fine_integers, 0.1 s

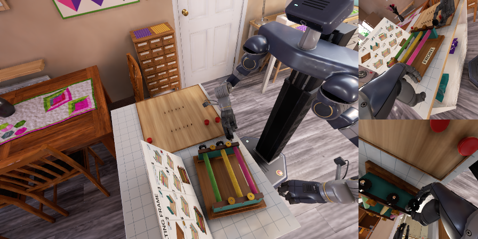R 385 12 947, 37 93 -2, -9 2 -100, 27, tips 15 25 124, 23 70 125, 6 64 125, -10 43 56, -22 42 51. L 384 362 962, 0 0 -100, -64 77 0, 32, tips 15 -23 124, 24 -70 125, 6 -70 125, -10 -40 66, -21 -39 59. Base. Camera 805 379 1715, -25 -60 -76, -87 49 -10
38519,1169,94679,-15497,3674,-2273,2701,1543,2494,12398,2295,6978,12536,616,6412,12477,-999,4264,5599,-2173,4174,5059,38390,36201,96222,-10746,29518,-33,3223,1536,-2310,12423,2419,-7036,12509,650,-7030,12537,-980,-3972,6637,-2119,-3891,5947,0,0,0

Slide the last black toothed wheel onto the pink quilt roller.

38723,1880,94641,-15495,3717,-2306,1151,1760,3915,12077,2198,5756,12236,646,6183,12405,-1047,4215,5660,-2121,4134,5144,38388,36203,96221,-10746,29520,-34,3182,1589,-2277,12424,2413,-6960,12580,653,-7029,12537,-984,-3978,6653,-2091,-3905,5858,-7,-7,-3
